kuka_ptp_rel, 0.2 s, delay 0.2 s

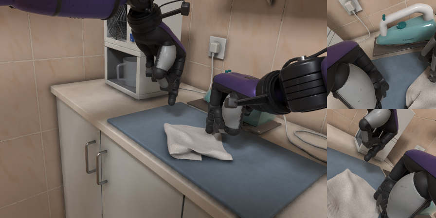R joints -52 126 38 110 11 -21 106, 887 -360 878, 37 21 -91, 87 26 41, 0, tips 37 77 141, 31 81 217, 11 76 130, -17 70 116, -39 68 105. L joints 102 -16 -93 29 -92 60 -150, 970 -232 924, -14 -9 -99, -93 36 9, 0, tips 36 -77 140, 30 -82 217, 11 -76 130, -18 -70 116, -39 -68 105. Torso joints 341. Camera 169 -256 1204, 93 5 -37, 8 -99 7

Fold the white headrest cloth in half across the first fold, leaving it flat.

R: PTP_REL {A1 -0.31, A2 -0.03, A3 0.19, A4 -0.05, A5 -0.18, A6 -0.07, A7 0.04}
L: PTP_REL {A1 -0.02, A2 -0.06, A3 0.02, A4 -0.14, A5 0.02, A6 0.00, A7 -0.09}
L: GRIP(0.3)
